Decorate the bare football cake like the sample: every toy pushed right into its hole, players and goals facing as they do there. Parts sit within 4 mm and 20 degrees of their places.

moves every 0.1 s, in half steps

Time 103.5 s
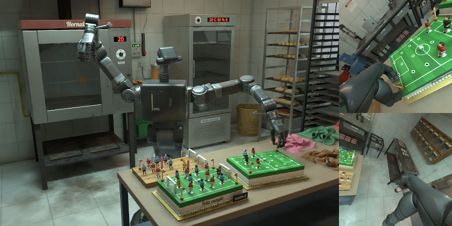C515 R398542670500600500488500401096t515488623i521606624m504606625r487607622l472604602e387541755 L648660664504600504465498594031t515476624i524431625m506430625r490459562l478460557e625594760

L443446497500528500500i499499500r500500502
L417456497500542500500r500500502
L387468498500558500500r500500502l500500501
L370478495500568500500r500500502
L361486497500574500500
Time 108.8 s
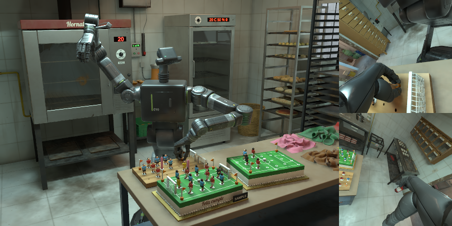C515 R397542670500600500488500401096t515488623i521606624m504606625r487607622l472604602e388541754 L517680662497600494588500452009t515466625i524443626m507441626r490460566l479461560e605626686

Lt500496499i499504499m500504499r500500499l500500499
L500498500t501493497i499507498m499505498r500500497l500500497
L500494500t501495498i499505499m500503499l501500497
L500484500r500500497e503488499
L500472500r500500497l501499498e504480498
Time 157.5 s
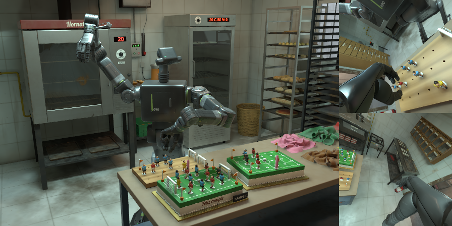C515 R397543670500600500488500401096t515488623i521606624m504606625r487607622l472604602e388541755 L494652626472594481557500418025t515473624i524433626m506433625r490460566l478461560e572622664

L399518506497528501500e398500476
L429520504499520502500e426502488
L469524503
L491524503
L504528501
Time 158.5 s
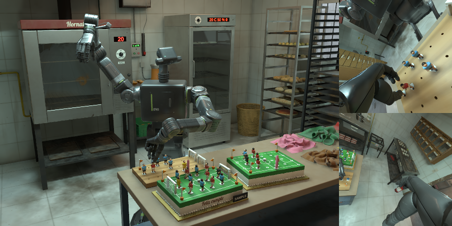C515 R397543670500600500488500401096t515488623i521606624m504606625r487607622l472604602e387541755 L478665627469594485544500410025t515473624i524433626m506433625r490460566l478461560e556627662

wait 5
L502498501
hold
L505498503
L506498502
hold
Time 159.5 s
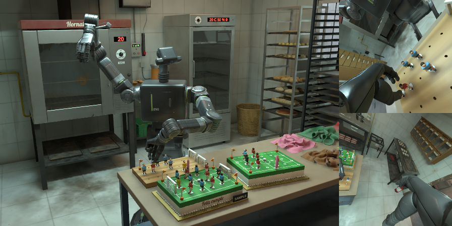C515 R397543670500600500488500401096t515488623i521606624m504606625r487607622l472604602e387541755 L479665627469594485544500410025t515473624i524433626m506433625r490460566l478461560e556627662

hold
hold
L501514503t500498500i500503500m500502500
L499528502498502499500t500495500i500506500m500504500
L501536503m500504500
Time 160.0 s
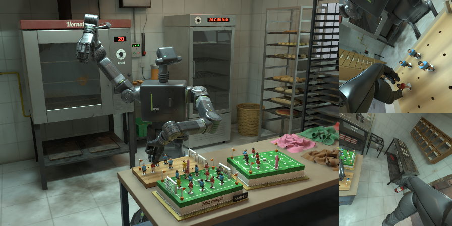C515 R397543670500600500488500401096t515488623i521606624m504606625r487607622l472604602e387541755 L478669627470594485544500410019t515470624i524437626m506436625r490460566l478461560e556628662

L502528501t500496500i499506500m501505500
L502518501t500496500i499506500m501504500
L502508501t500496500i500506500m500505500
L502502501t500496500i500506500m500505500
Lt500501500i500501499m500505500
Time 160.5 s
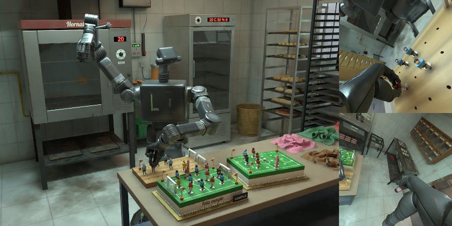C515 R397542670500600500488500401096t515488623i521606624m504606625r487607622l472604602e387541755 L478672627470594485544500410009t515467625i524443626m507442626r490460566l478461560e555630662

Lt500496498i499504498m500501499
Lt501488496i499506497m499503497r500499498l501499498
L502498501t502481494i498508497m499505497r500500497
L502492501i498509497m499507497l501499497
L502482501r500500497
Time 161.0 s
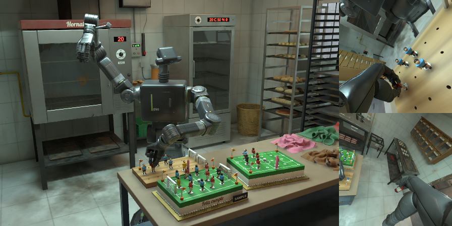C515 R397543670500600500488500401096t515488623i521606624m504606625r487607622l472604602e387541755 L478672627470594485544500410007t515465624i524443625m506442625r490460564l479460557e555630662

L502472501r500500497l500500498
L502462501r500500497l500500498e505480496
L506458502499498502500r500500497l500500498e512474494
L524456504500494500500e532480500
L548456508500488500500i498511496m500505498r500499497l500499498
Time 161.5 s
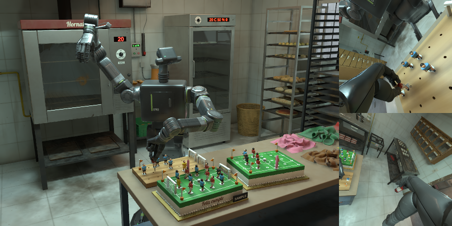C515 R396543670500600500488500401096t515488623i521606624m504606625r487607622l472604602e387541755 L481663627470594484546499411006t515464624i524443626m506444624r490460559l479460554e558626662

L586456516500478500500
L618456523500470500500
L639460528500466500500r500499498l500499498e644492555
L642460527500464500500e639484566
L640462526500464500500e630480575
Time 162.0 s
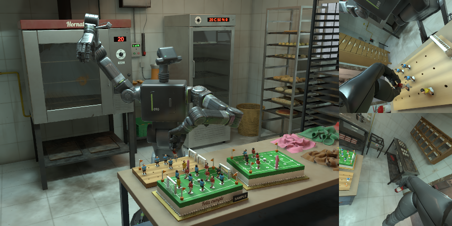C515 R397542670500600500488500401096t515488623i521606624m504606625r487607622l472604602e387541755 L510654632475594476567499426006t514464624i524444626m506443624r490458556l478458551e587624671

L637464527502464501500r499498499e617478581
L637466527502464501500
L637466524500464500500
L638470525501464498500t502487496i498510496m500504498
L638472525501464498500t503486495i497510496m500505498
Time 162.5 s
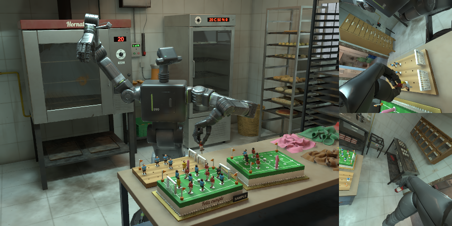C515 R397542670500600500488500401096t515488623i521606624m504606625r487607622l472604602e387541755 L543646638483594470586499450006t514464624i525444626m506443625r489457556l478458551e612619694

L638474525501464498500t503485495i497511496
L637478524501464498500
L635482523501466498500
L635486523500464500500
L635490523500464500500t502490497i498508497m500503499
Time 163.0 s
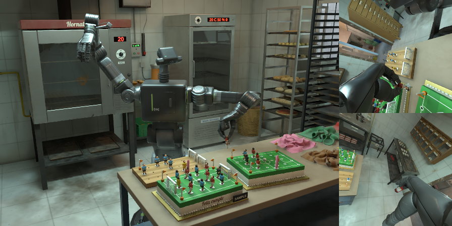C515 R397542670500600500488500401096t515488623i521606624m504606625r487607622l472604602e387541755 L577642643493594466598499478006t515464624i524444626m506443625r489457556l478458551e625610719

L635496523500464500500
L635502523501464498500t502489496i498509496m500503498
L636508521501464498500t502490497i498508497e506474565
L636514521501464498500m500503499e503480553
L635518520500464500500t503488496m500503499
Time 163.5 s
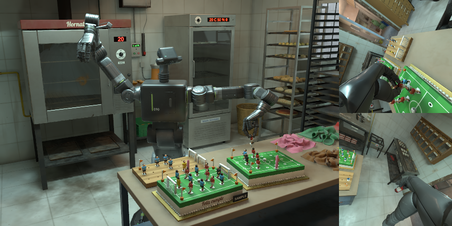C515 R397542670500600500488500401096t515488623i521606624m504606625r487607622l472604602e387541755 L611643649503594466600499508006t514465624i523443626m506443625r489457556l478458551e628602738

L635524520501464498500t502489497
L629528521501466498500
L602530517501472498500i499509497
L571530510501480498500
L534526504
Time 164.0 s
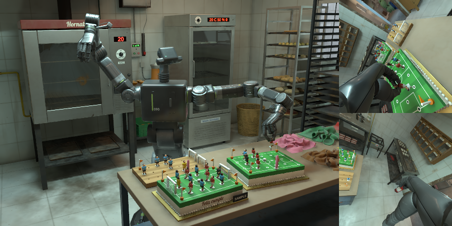C515 R398542670500600500488500401096t515488623i521606624m504606625r487607622l472604602e387541755 L637650653511594468595499531006t514465624i524444626m506443625r489457556l478458551e628599743

L510522500i498508497
L497516498
L495510497
hold
hold
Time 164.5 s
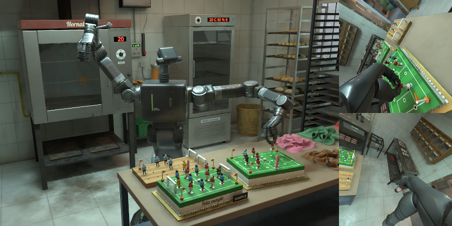C515 R397542670500600500488500401096t515488623i521606624m504606625r487607622l472604602e387541755 L637654653511594469595499531006t514465624i524444626m506443625r489457556l478458551e628599743

hold
hold
hold
L498498499
hold
L495498497
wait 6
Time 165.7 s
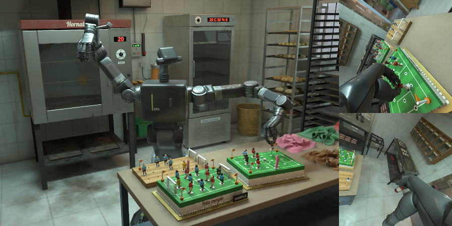C515 R397542670500600500488500401096t515488623i521606624m504606625r487607622l472604602e387541755 L637654653511594469595499531006t514465624i524444626m506443625r489457556l478458551e628600742

L495498504488484504500
L493500510479472510500
L495500511482474509500t503488496i498509497
L496500502t503489497
L497504493
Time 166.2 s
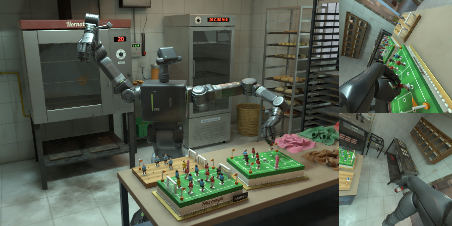C515 R397542671500600500488500401096t515488623i521606624m504606625r487607622l472604602e387541755 L636654654512591461590507543006t515465624i523444626m506443625r489457556l478458551e627597750

L498508489m500502499
L496510488
L496510488
L497512493
L498514499
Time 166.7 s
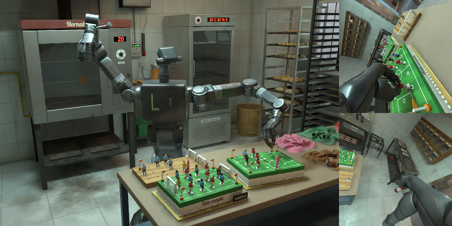C515 R398542670500600500488500401096t515488623i521606624m504606625r487607622l472604602e387541755 L636657652512591461590507543006t515465624i523444626m506443625r489457556l478458551e627598748

L499516502
L497518501
L498516499
L498512499
hold
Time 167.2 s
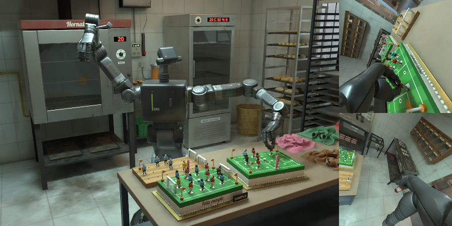C515 R398542670500600500488500401096t515488623i521606624m504606625r487607622l472604602e387541755 L636661653512591461590507543006t515465624i523444626m506443625r489457556l478458551e627599748

hold
Lt503487495i498509496m500503499
Lt503489496m500502499
hold
Lt501495499i499505499m500501500
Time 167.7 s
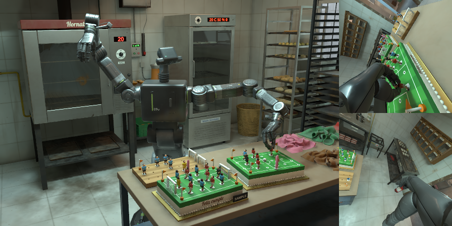C515 R398542670500600500488500401096t515488623i521606624m504606625r487607622l472604602e387541755 L636661653512591461590507543006t515465624i523444626m506443624r489457556l478458551e627599748

L497496498t500500501i500500501m500500501
Lt500501500i500499500m500499500
L497496498t500501500i500498500m500498500
Lt500502499i500498499m500497499
Lt500503500i500497500m500497500
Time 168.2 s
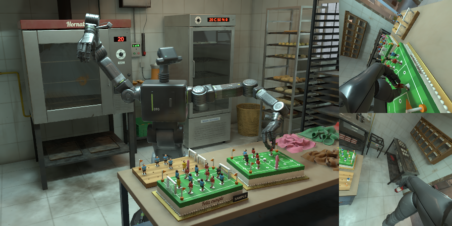C515 R398542670500600500488500401096t515488623i521606624m504606625r487607622l472604602e387541755 L636661653512591461590507543011t514467624i523441626m506441625r489457556l478458551e627599748

L498494499t500508500i500490499m500491500r500502504l501502502
L498486499t501508500i500489500m500491501l500501503
L498478499r500502507l501502506
L498472499r500500504l500500504
L488468496500504500500m500499500r500500504l500500502
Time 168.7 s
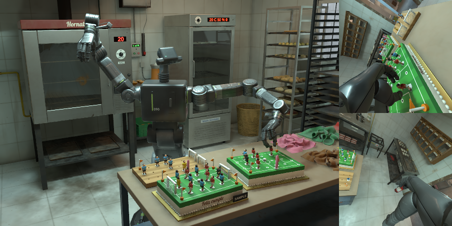C515 R397542670500600500488500401096t515488623i521606624m504606625r487607622l472604602e387541755 L636657653512591461590507543030t515476624i523430626m506431625r490459562l478460556e627598749

L469466496501508498500m500499500l500500502
L438468491503516499500r500500502
L404472487506524502500r500500502
L378474484508532503500l501500501
L367476481509534501500r500501501l501500501
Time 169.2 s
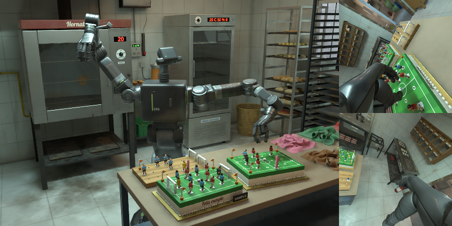C515 R397542670500600500488500401096t515488623i521606624m504606625r487607622l472604602e387541755 L620650651506592462595506530031t515476624i523430626m506430625r490459565l478460558e627598747

L366478483507534500500
L368480484507534500500l500501501
L368482484507534500500
L366484483508534498500
L369486482508534498500
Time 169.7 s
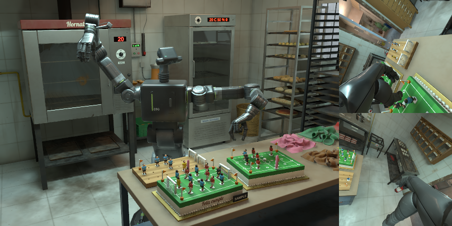C515 R397542670500600500488500401096t515488623i521606624m504606625r487607622l472604602e387541755 L588646648496595468600505502031t515476624i523430626m506430625r490460566l478461560e628603735

L369488482508534498500
L369488482508534498500
L366490483508534498500
L366490483507534497500
L366492483507534497500e444532381
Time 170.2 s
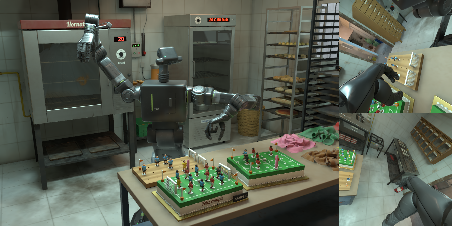C515 R397542670500600500488500401096t515488623i521606624m504606625r487607622l472604602e387541755 L559644644491597476597504477031t515476624i523430626m506430625r490460566l478461560e621614709

L368492484507534497500
L369494485507534497500
L368496484505534496500
L368498484506534495500e398508394
L367498486506534495500e390500402
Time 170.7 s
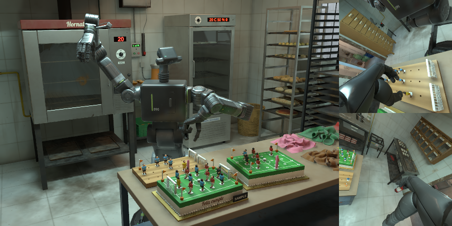C515 R397542670500600500488500401096t515488623i521606624m504606625r487607622l472604602e387541755 L524643640488598485585502448031t515476624i523430626m506430625r490460566l478461560e601619681

L368502487503534495500e383494412
L367504486503534495500
L367506486503534495500
L368508487503532495500
L368512487502534494500
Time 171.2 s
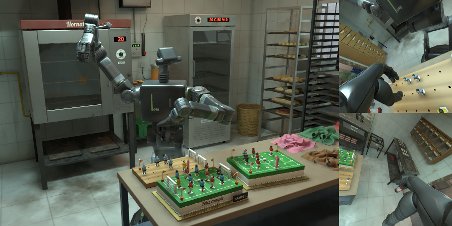C515 R397542670500600500488500401096t515488623i521606624m504606625r487607622l472604602e388541754 L492644637490599492567501426031t515476624i523430626m506430625r490460566l478461560e570618663

L368516487503534492500
L368518487502534494500e327472487
L385524491502528494500e342472503
L417530494501522496500e379476514
L453538497499512497500e426492512
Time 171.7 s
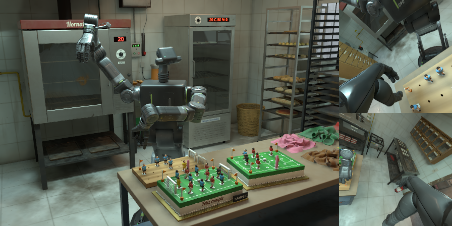C515 R396543670500600500488500401096t515488623i521606624m504606625r487607622l472604602e387541755 L463650634494600498546500411031t515476624i523430626m506430625r490460566l478461560e532612660

L482542498e469500506
L498548499499502502500e493508503
L504556501e502512501
L502552501e499512502
L501544503e500510500
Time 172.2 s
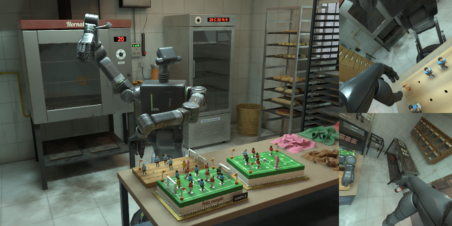C515 R397542670500600500488500401096t515488623i521606624m504606625r487607622l472604602e388541755 L461662634494600497544500410031t515476624i523430626m506430625r490460566l478461560e528614661

L502530501
L503516502
L502506501
hold
hold
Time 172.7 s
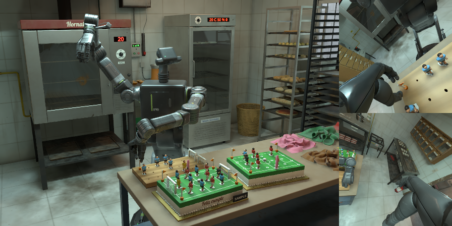C515 R397542670500600500488500401096t515488623i521606624m504606625r487607622l472604602e388541754 L460667634494600497544500410031t515476624i523430626m506430625r490460566l478461560e528615661

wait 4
L503498502
L507496505
hold
hold
hold
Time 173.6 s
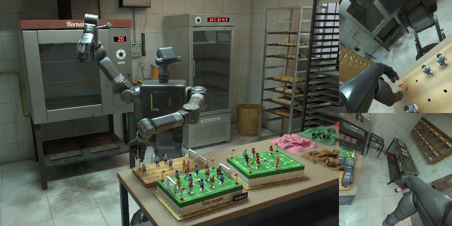C515 R397543670500600500488500401096t515488623i521606624m504606625r487607622l472604602e388541754 L461667634494600497544500410031t515476624i523430626m506430625r490460566l478461560e529615661

hold
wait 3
L502526501t500496500i500506500m500505500
L499552502499498502500
L501564503t500496500i500507499m500505500
L502552501t500496500i500507499m500505500
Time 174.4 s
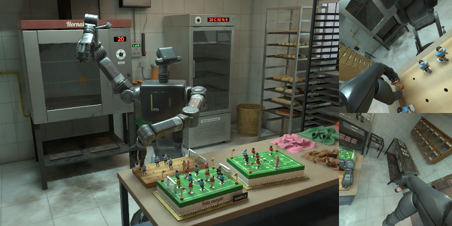C515 R397543670500600500488500401096t515488623i521606624m504606625r487607622l472604602e388541754 L460676634494600497545500411021t515472624i523437625m506435625r490460566l478461560e528620662

L502534501i500506500m500505500
L502518501t500497500m500505500
Lt500497500i500504500m500505500
Lt500496500i500506500m500505500
Lt500496500m500506500
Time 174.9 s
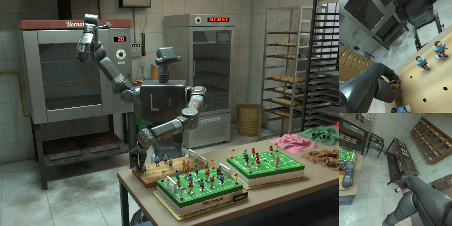C515 R397542670500600500488500401096t515488623i521606624m504606625r487607622l472604602e388541754 L460680634493600497545500410009t515467624i524444626m506443626r490460566l478461560e527623662

Lt500496500i500500499m500500499
Lt500499500i500503499m500502499
Lt500495498i499505498m500504498r500500499l501499499
Lt500493497i499507498m500506497r500500497l501499497
Lm499506498
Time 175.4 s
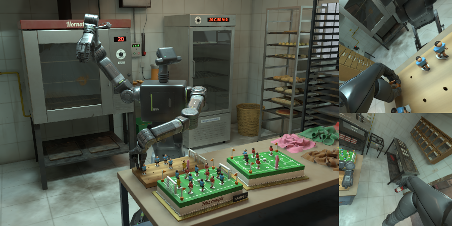C515 R397543670500600500488500401096t515488623i521606624m504606625r487607622l472604602e388541754 L460680634493600497545500411006t515465624i524445626m507443625r490460565l479461558e527623662

L502496501r500500497l501500497
L503492499t501493498r500500497
L503482499l501500498
L503472499r500500497l500500498
L502462501
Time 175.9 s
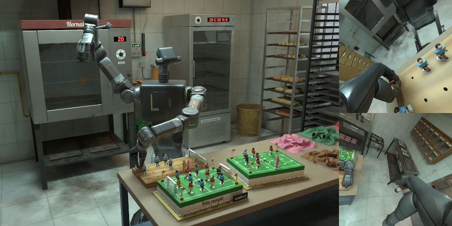C515 R397543670500600500488500401096t515488623i521606624m504606625r487607622l472604602e388541754 L460677634494600497545500411005t516465624i524446625m506444626r490460560l479460554e528621662

L504456501r500499497l500500498e508474496
L515456503500496500500e526472491
L530458502500488500500
L556460500500476500500r500499498l500499499
L584462495500464500500
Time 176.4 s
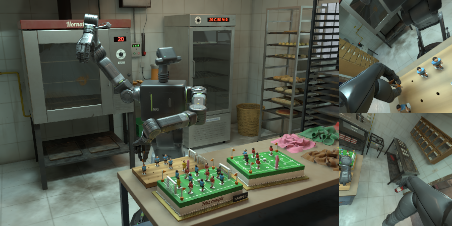C515 R396543670500600500488500401096t515488623i521606624m504606625r487607622l472604602e388541755 L467667634494600496554499416005t516465624i524446625m506444626r490459557l478460552e537616660

L614464493500452500500
L633466494500442500500r500499499l500499499e673486517
L640468494502438501500e673480534
L640468494502438501500
L643470494502438501500
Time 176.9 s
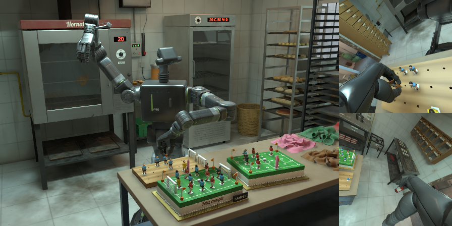C515 R397542670500600500488500401096t515488623i521606624m504606625r487607622l472604602e388541754 L499659631497600494587500450005t516465624i524446625m506444626r490458556l478459551e577613665

L641470493500440500500
L644474492500440500500e623480582
L642474491500438500500
L642476491501438498500
L641480493501438498500
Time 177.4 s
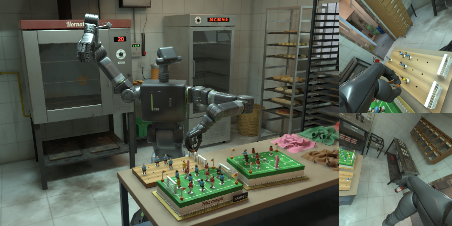C515 R397542670500600500488500401096t515488623i521606624m504606625r487607622l472604602e387541755 L533654629500600493600500500005t516465624i524446625m506444626r490458556l478459551e606609685

L639480492501438498500
L639480492500438500500
L641482490500438500500
L641484490500440500500
L641488490501440498500
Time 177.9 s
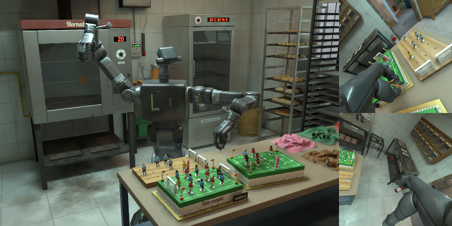C515 R397542670500600500488500401096t515488623i521606624m504606625r487607622l472604602e387541755 L567649627503600494587500549005t516465624i524446625m506444626r490458556l478459551e621608706

L641490490501438498500
L641494490501438498500
L638496490500438500500
L639500492498438499500
L641504490499438497500
